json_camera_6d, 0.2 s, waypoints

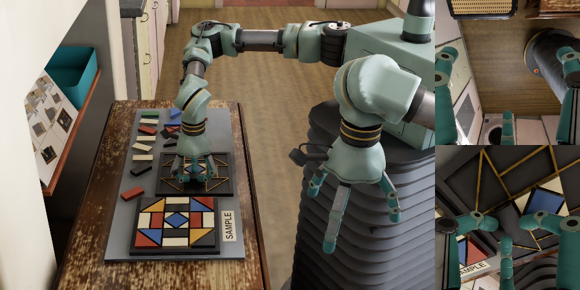R -62 91 1414, 0 85 52, 86 -27 44, 30, tips 0 -23 132, 23 13 133, -17 8 131. L 212 117 866, -1 85 52, -51 -45 73, 142, tips 0 82 147, 71 -41 147, -71 -41 147. Base. Camera 1600, 1 -85 -52
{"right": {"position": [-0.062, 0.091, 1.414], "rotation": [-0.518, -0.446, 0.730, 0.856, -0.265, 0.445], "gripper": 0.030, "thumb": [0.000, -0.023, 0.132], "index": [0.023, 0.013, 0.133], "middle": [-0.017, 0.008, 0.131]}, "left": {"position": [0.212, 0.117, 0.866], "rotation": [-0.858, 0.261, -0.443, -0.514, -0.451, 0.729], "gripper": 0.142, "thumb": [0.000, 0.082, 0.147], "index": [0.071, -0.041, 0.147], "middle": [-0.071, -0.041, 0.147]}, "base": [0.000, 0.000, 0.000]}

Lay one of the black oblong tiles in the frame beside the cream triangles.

{"right": {"position": [-0.062, 0.096, 1.418], "rotation": [-0.518, -0.446, 0.730, 0.855, -0.265, 0.446], "gripper": 0.015, "thumb": [0.000, -0.022, 0.131], "index": [0.019, 0.011, 0.131], "middle": [-0.015, 0.009, 0.131]}, "left": {"position": [0.212, 0.116, 0.866], "rotation": [-0.857, 0.261, -0.444, -0.514, -0.451, 0.729], "gripper": 0.142, "thumb": [0.000, 0.082, 0.147], "index": [0.071, -0.041, 0.147], "middle": [-0.071, -0.041, 0.147]}, "base": [0.000, 0.000, 0.000]}
